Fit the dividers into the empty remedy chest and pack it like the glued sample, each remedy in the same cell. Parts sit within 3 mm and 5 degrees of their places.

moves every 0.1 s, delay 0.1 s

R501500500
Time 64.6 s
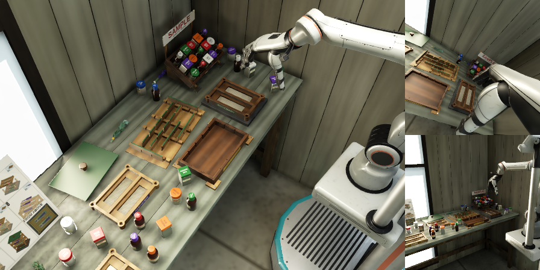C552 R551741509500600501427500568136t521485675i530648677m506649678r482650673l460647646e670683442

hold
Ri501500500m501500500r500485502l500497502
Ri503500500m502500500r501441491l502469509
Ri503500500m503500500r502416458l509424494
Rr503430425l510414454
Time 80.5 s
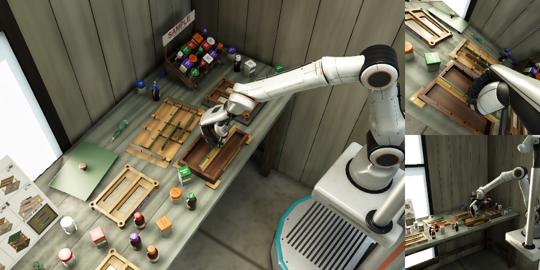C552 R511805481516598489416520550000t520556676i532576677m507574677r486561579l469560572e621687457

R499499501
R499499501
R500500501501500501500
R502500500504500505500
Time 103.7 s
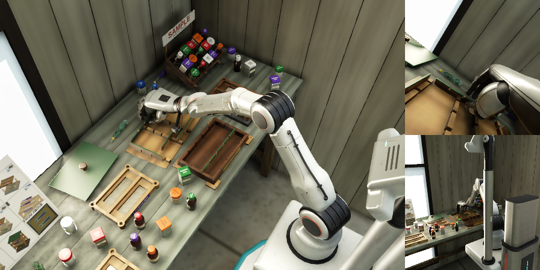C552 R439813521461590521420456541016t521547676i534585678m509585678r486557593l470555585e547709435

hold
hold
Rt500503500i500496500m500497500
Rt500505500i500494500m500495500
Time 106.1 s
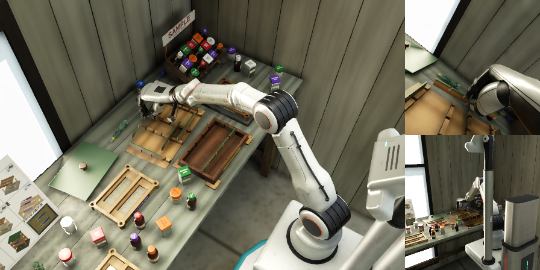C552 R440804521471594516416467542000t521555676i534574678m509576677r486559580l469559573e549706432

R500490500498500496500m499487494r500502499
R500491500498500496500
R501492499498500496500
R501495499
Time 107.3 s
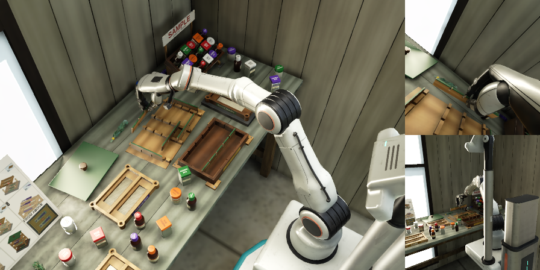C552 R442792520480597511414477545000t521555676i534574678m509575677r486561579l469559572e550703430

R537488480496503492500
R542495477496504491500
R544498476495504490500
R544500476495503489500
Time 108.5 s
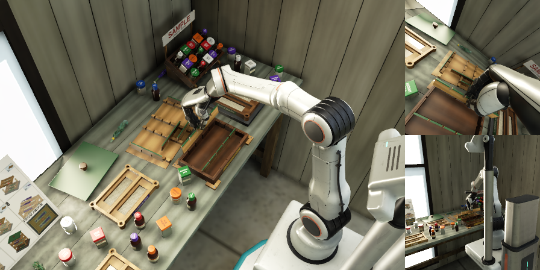C552 R496791491516598493421517559000t521555676i534574678m509575677r486561579l469559572e574684404

R512525493
R506521497499500498500
R503514499
R501507499500500499500
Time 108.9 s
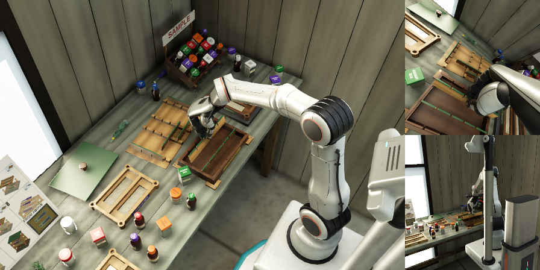C552 R501800488520597490422522559000t521555676i534574678m509575677r486561579l469559572e574684405

R501502499
hold
hold
R501501499
R502504499
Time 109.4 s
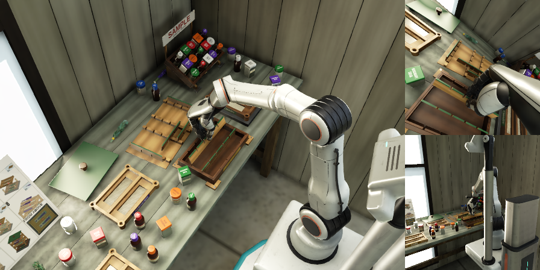C552 R501802488521597490422522559000t521555676i534574678m509575677r486561579l469559572e573685406

R502506499501500500500
R501506499
R500504499
R501502500
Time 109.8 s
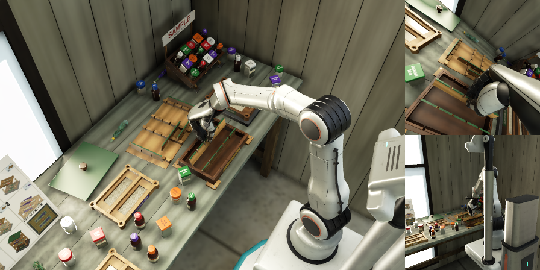C552 R501805488521597491422522559000t521555676i534574678m509575677r486561579l469559572e573685407

R502501501
hold
R501500500
R500500500
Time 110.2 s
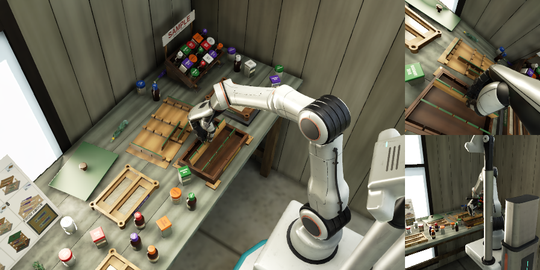C552 R502805488521597491422522559000t521555676i534574678m509575677r486561579l469559572e573685407

R499500499
R499500500
R499500501
R499500501
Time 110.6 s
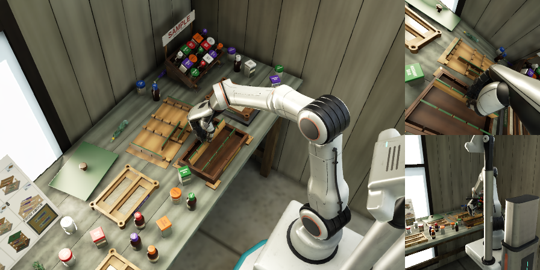C552 R501805489521597491422522559000t521555676i534574678m509576677r486561579l469559572e572685407

R500499499502500503500
R503498497504500507500
R506499496506500510500
R507500496507500511500
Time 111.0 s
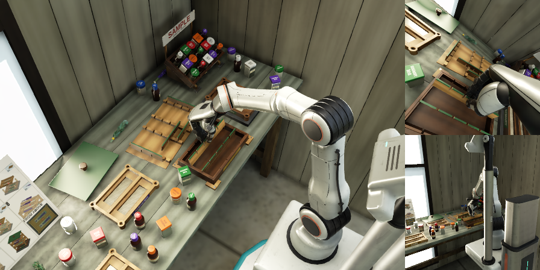C552 R501805488514599495421515559000t521556676i534574678m509576677r486561579l469559572e574684406

R507500496507500511500
R511503496509497508500
R508502496507499508500
R501499498502502506500
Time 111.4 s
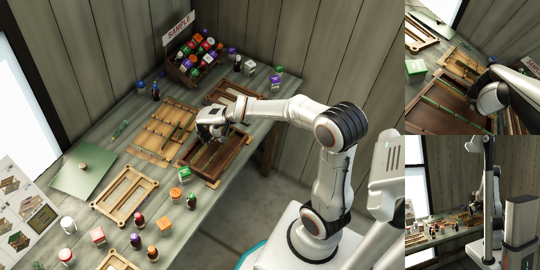C552 R504806487500600507419496558000t521556676i534574678m509575677r486561579l469559572e580682399

R499499500499502503500
hold
hold
R500499499
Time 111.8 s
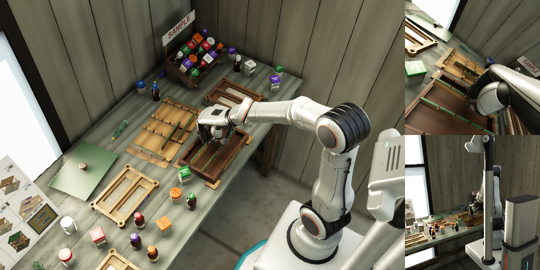C552 R503806487496600507420492560000t521556676i534574678m509575677r486561579l469559572e581682398

R500500499
R500502499
R501505499
R501506499
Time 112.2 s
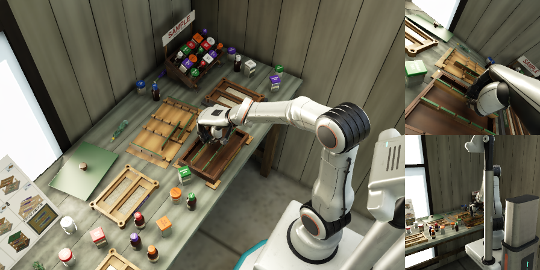C552 R503807487496600507420492560000t521556676i534574678m509576677r486561579l469559572e581682398

R500506499
R500505499
R500505499
R500505499
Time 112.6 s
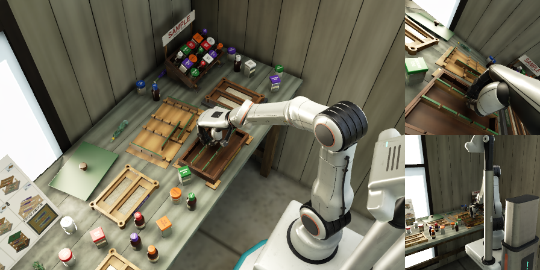C552 R503809487496600507420492560000t521556676i534574678m509576678r486561579l469559572e580682399

R500505499
R500505499
R500504499
hold
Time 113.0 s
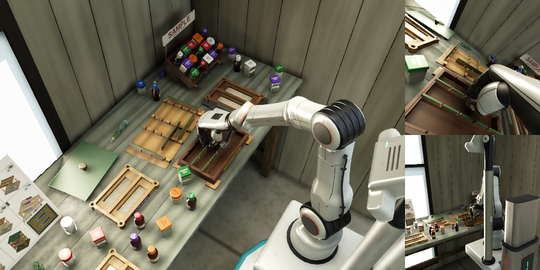C552 R503812487496600507420493560000t521555676i534574678m509575677r486561579l469559572e579683401

hold
R500500500
hold
hold
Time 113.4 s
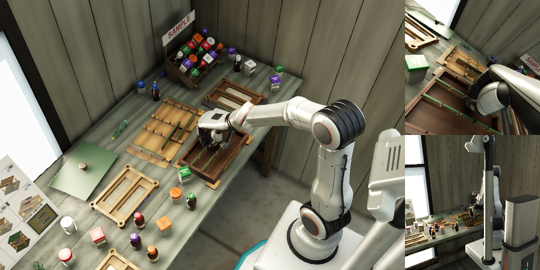C552 R503812487496600507420492560000t521556676i534574678m509575677r486561579l469559572e579683401

hold
Rt505530487i495484493
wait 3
Rt505528488
Rt502514495i499492497m499494497
Rt500499500i500501500m500500501
Rm500501500
Rt500499500i499502500m500502500
R501499500t500499500i500502500m500502499
Rt500498500i500503500m500503500
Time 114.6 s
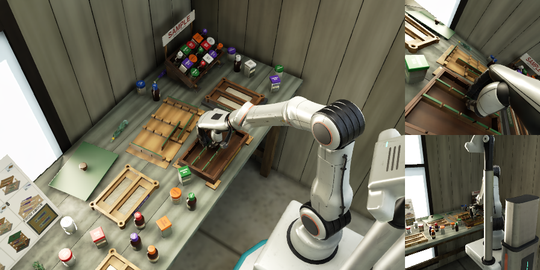C552 R503812487496600507420493560002t520553676i532576678m509577678r486561579l469559572e579683401

Rt501495500i500507500m500505500r500499502l500499502
Ri501506500m500505500r500497509l501497507
Rt501498500r500498506l501498505
Rr500498509l501498508
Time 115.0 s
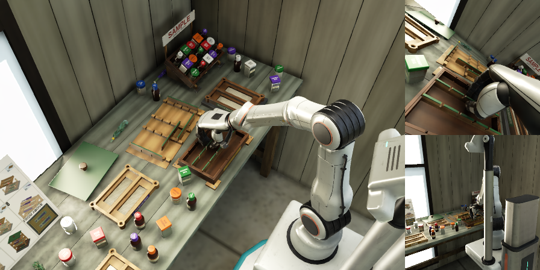C552 R503812487496600507420493560012t521549676i533582678m509582678r486560582l469558575e579683401

R500496499r500499507l501499506
R500491499r500499506l501499505
R500483500t500501501
R499475500l500500501
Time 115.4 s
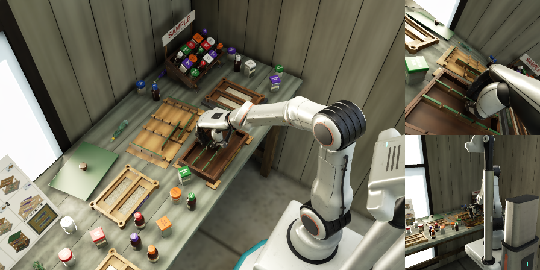C552 R503810487496600507420492560013t521549676i533583678m509584678r486558592l470556583e580682400

R494468502500499500500r500500501
R486465505499498500500
R474471510499497499500
R461481515499495499500
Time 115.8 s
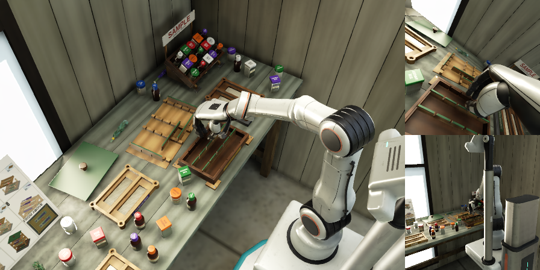C552 R500797488495600507420492559012t521550677i533583678m509584678r486557594l469556584e583682395

R452491517498493499500
R449497519498493499500
R453504517499494500500
R458511515499494501500
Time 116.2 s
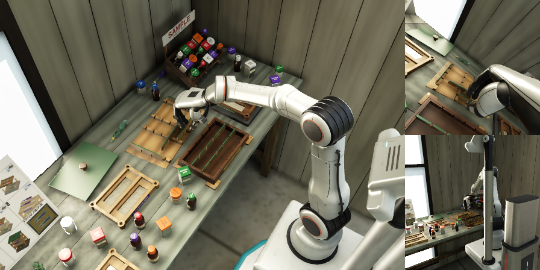C552 R481792495498600504414497552012t521550677i533583678m509584678r486557594l469556584e572685407

R469520511500496501500
R480527506500497501500
R490526503
R496519502
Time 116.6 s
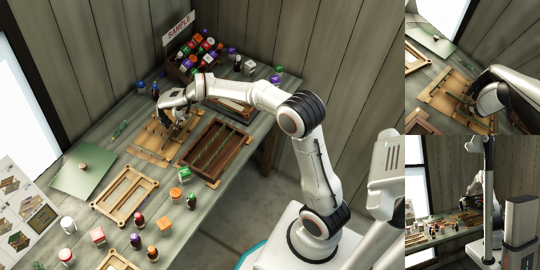C552 R466800500500600501411499546012t521550677i533583678m509584678r486557594l469556584e560692418

R500511499
hold
hold
hold
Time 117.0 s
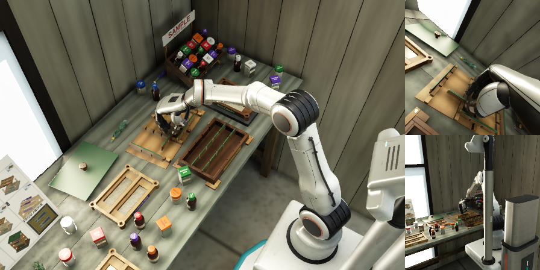C552 R465806500498600502411498545012t521550677i533583678m509584678r486557594l469556584e558694420

R501500500
R501502500
R501505500
R501508500
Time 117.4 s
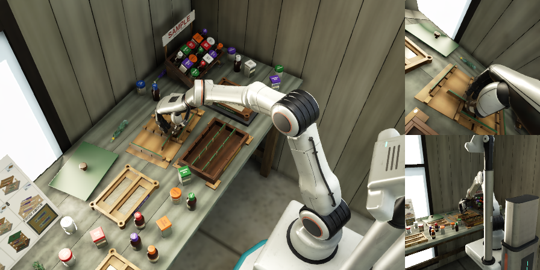C552 R465807501498600502411497545012t521550677i533583678m509584678r486557594l469556584e558694421

R501510500
R501509499
R500506499
R500503499
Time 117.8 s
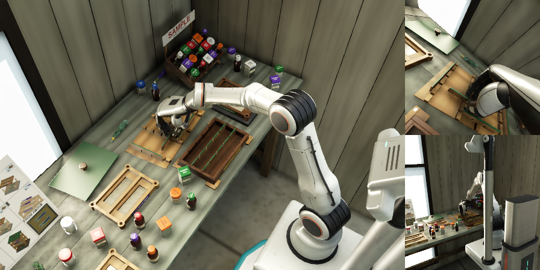C552 R465811501498600502411498545012t521550677i533583678m509584678r486557594l469556584e557695422

hold
hold
Rt500504500i500496500m500498501
Rt500506500i500494500m500496501
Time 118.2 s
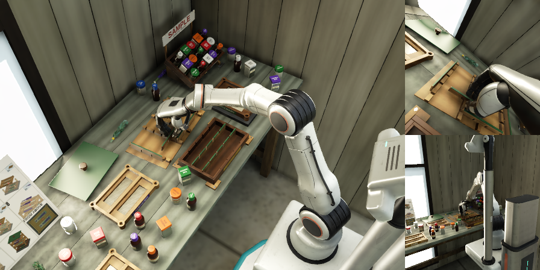C552 R465812501498600502411497545012t521550677i533583678m509584678r486557594l469556584e557695422

Rt500506500i500494500m500495500
Rt500506499i500494499m500494499
R501498500t500501499i500498499m500494499
R501494500t500502499i500498499m500500499
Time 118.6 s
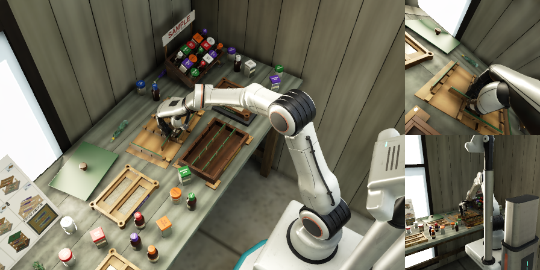C552 R465812501498600502411497545001t522555677i534577679m509578678r486557594l469556584e557695422

R501488500t501514496i498493498m500496498r500500498l501500499
R501480499t502526491i497488496m499491495r500500496l501501496
R501476499t504533486i496484493m499486493r500500496
R501478499i496483493m499485492r500500496l501501496
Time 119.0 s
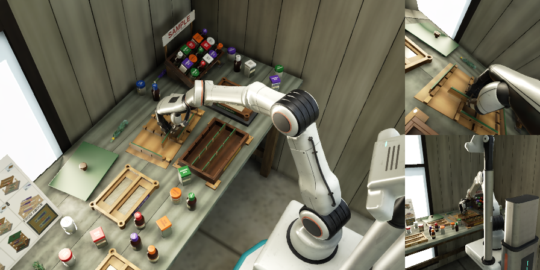C552 R465806501498600502411497545000t521557676i534576678m509578678r486557591l470556582e558694421

R501485500r500500496l501501497
R500493500r500500496l501501497
Rr500501496l500501497
hold
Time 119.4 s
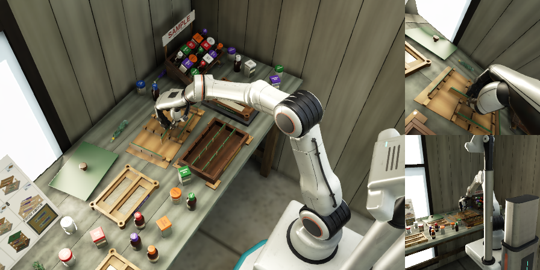C552 R465800501498600502411497545000t521558676i533576678m510578677r486558586l470557578e560693419

Rr500501496l500501497
R501498499
R501492499r499501496l500501497
R502485499500501500500
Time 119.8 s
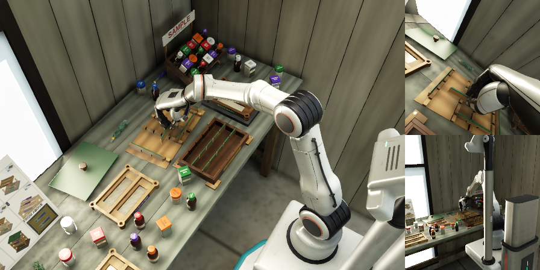C552 R465800501498600502411497545000t521558676i533576678m510578677r486559582l470559574e560693419

R504475497500504500500
R505471495499507499500t504530487r500502499
R506476494499509499500
R507488494499510498500
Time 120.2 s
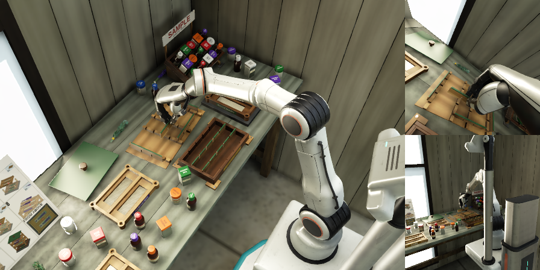C552 R466790499498600501415498552000t521558676i533576678m510578677r486560580l469559573e563690415

R508496493499511498500
R509497493499512498500
R510499491498513498500
R511499490498514497500
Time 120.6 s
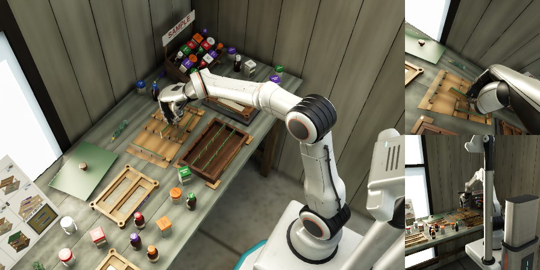C552 R470788496500600499425501567000t521558676i533576678m510578677r486561580l469559573e566687410

R512500490498515497500
R512499490499516498500
R513499490498517498500
R513499489498518498500
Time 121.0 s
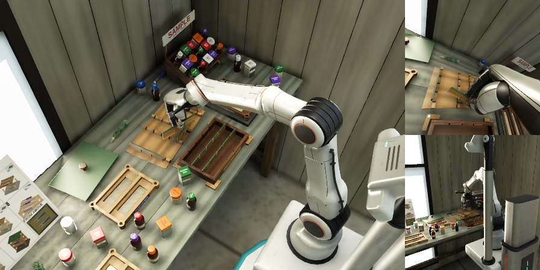C552 R475788492502600496443504582000t521558676i533576678m510578677r486561580l469559573e568686405

R514499489497518497500
R514500489497518497500
R514500489497519498500
R514500488497518498500
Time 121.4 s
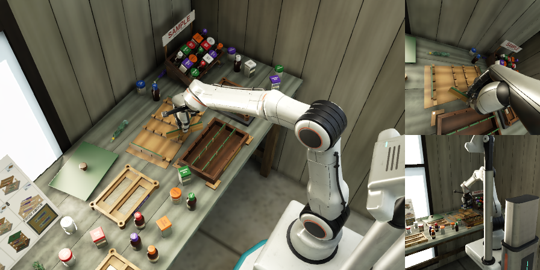C552 R481788487502600491469509595000t521558676i533576678m510578677r486561580l469559573e570685402

R514500488497518498500
R514500489497518499500
R514499489497518499500
R514499488496518499500
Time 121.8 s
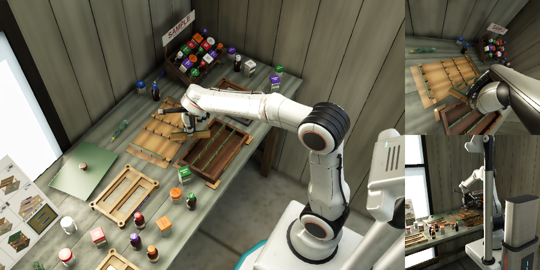C552 R486788482499599487497513599000t521558676i533576678m510578677r486561580l469559573e571684399

R514500488496518499500
R515501489496518499500
R515500488496518500500
R514500488497518500500
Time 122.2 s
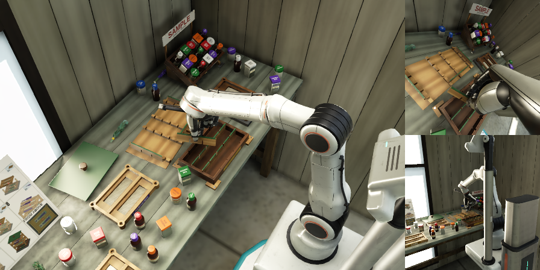C552 R492788477494598483524518595000t521558676i533576678m510578677r486561580l469559573e572683398

R513500490497516500500
R511502491497513500500
R510507492497512500500
R509513492498511500500
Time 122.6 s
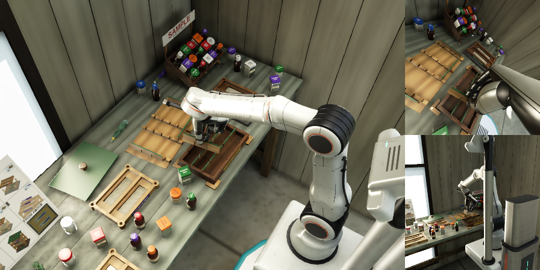C552 R497788473488598482545521586000t521558676i533576678m510578677r486561580l469559573e573683397

R507521494498509500500
R506527496498506500500
R504524498499503500500
R502517499
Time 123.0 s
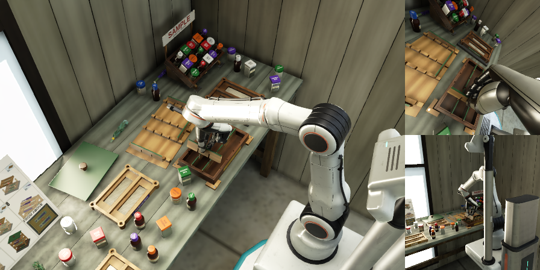C552 R499798471486597481556524580000t521558676i533576678m510578677r486561580l469559573e571684398

R501507499
hold
R501499500
hold
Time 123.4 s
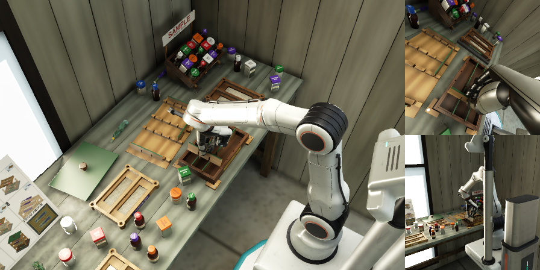C552 R500801471486597481556524580000t521558676i533576678m510578677r486561580l469559573e570684399

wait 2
R501501499500501500500
R501503499501502499500
R500505499
R499506499
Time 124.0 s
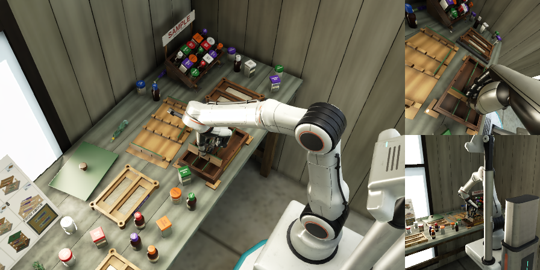C552 R500802471486597482557522579000t521558676i533576678m510578677r486561580l469559573e569684400

R500505499
R501502499
R502499499
hold
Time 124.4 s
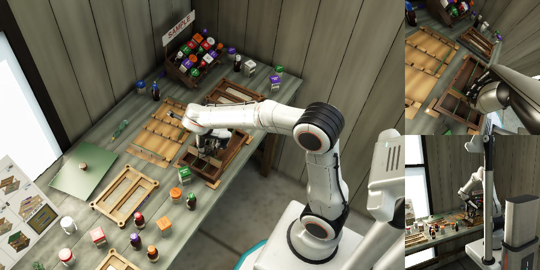C552 R499804470486597482557522579000t521558676i533576678m510577677r486561580l469559573e568685400

hold
R500501500t505530487m498484492
R500501501
R501501501
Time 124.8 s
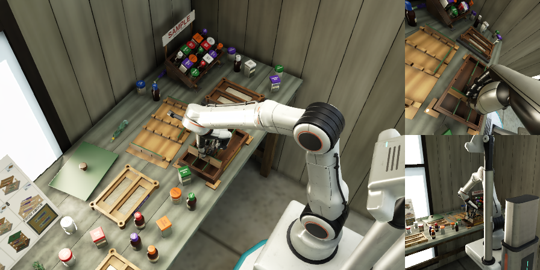C552 R499805470486597482557522579000t522558676i533576678m509577677r486561580l469559573e568685400

hold
R502500501
R502500502
hold
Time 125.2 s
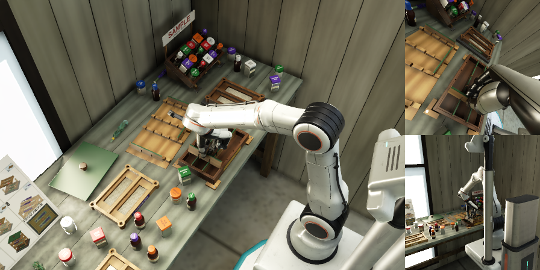C552 R500805471486597482557522579000t522558676i533576678m509577677r486561580l469559573e568685400

R500499500503500498500
R499499497507500495500
R497499494510500494500
R496500493510500493500
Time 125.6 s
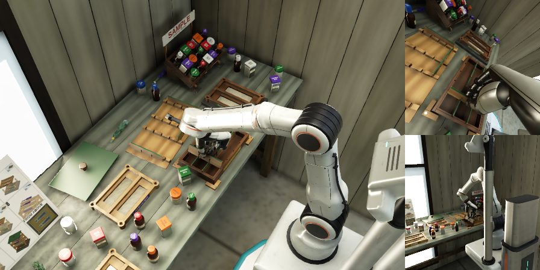C552 R500805470491599489558514580000t522558676i533576678m509577677r486561580l469559573e567685400

R497500494511500493500
R496501494511500493500
R497501495508500494500
R499500497504500497500
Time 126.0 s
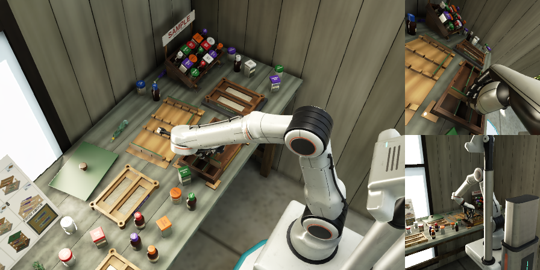C552 R498805469501600505558495581000t522558676i533576678m509577677r486561580l469559573e562686399

hold
hold
hold
R501501500
R501503500
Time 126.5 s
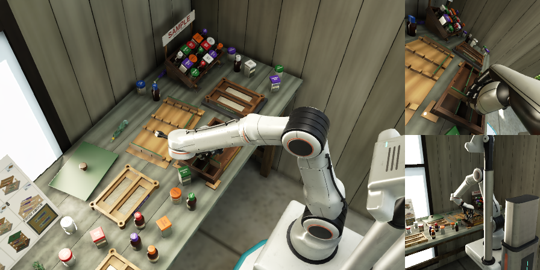C552 R498805468503600507558493581000t522558676i533576678m509577677r486561580l469559573e560687398

R501504500
R501504500
R501505500501500500500
R501505500
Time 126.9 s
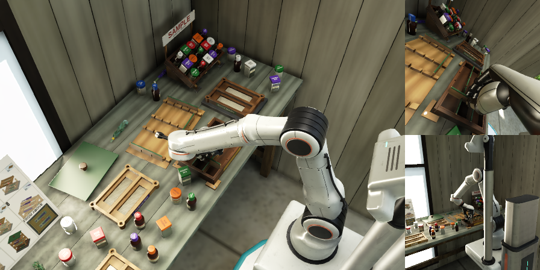C552 R498807468502600507558493581000t522558676i533576678m509577677r486561580l469559573e560687399

R501505500
R501504500
R501504500
R501505500
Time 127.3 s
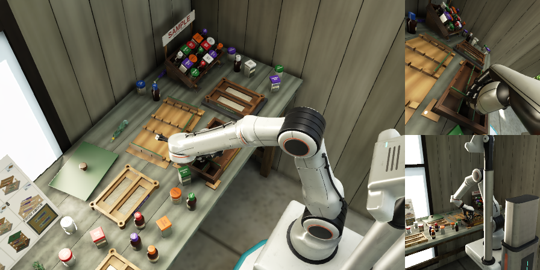C552 R498809468503600508558492581000t522558676i533576678m509577677r486561580l469559573e558687399

R500505500
R501505500
R501503500
hold
